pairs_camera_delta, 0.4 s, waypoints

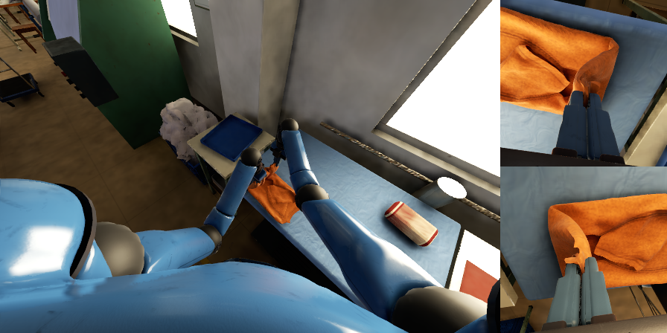R 139 -18 866, -10 65 76, 71 58 -40, 6. L 35 62 809, 14 42 90, -71 -59 39, 5. Base. Head 10 55. Camera 1682, 0 -57 -82

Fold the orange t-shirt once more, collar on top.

R: position x=+19 y=+18 z=-8 rotation rx=+0.9 ry=-1.7 rz=+1.8 grip=+1 | L: position x=+19 y=+19 z=-9 rotation rx=+1.8 ry=-0.2 rz=+1.4 grip=-5 | base forward=+0 left=+0 turn_left=+0.0
